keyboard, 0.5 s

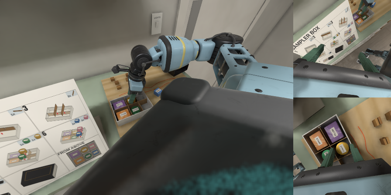R -79 407 358, -29 96 -6, -19 1 98, 48. L -284 142 -27, -2 80 61, 90 28 -34, 110. Base. Head -49 49. Camera 1374, 0 76 66, 100 0 0

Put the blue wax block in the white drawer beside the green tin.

R> d7 r17 w4 q2
